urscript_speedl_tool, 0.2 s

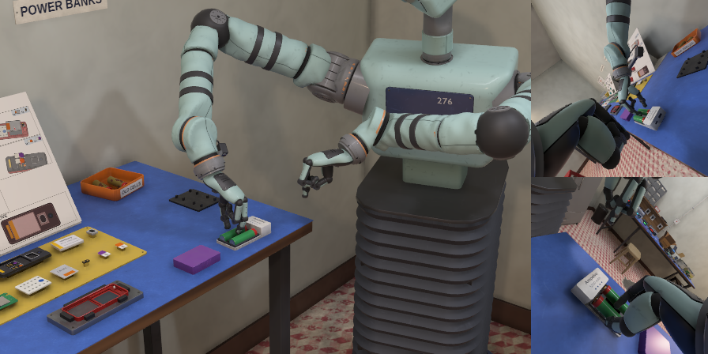R -74 682 1410, -3 100 2, 73 3 -69, 9, tips 13 25 104, 13 55 105, 6 38 52. L 75 622 1434, -38 91 -17, 83 42 38, 0, tips 18 -37 67, 15 -38 104, 5 -36 62. Base. Camera 1529, 0 38 93, 100 1 0

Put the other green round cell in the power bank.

speedl(in_tool([-0.006, -0.001, -0.083, 0.00, 0.00, 0.00]), a=5) # right
rq_move(224) # right
set_thumb([-0.002, -0.014, 0.000]) # right
set_index([0.000, 0.000, 0.000]) # right
set_middle([0.000, -0.003, 0.013]) # right
speedl(in_tool([0.000, 0.000, 0.000, 0.00, 0.00, 0.00]), a=5) # left
rq_move(255) # left
set_thumb([0.000, 0.000, 0.000]) # left
set_index([0.000, 0.000, 0.000]) # left
set_middle([0.000, 0.000, 0.000]) # left
set_base([0.000, 0.000, 0.00])
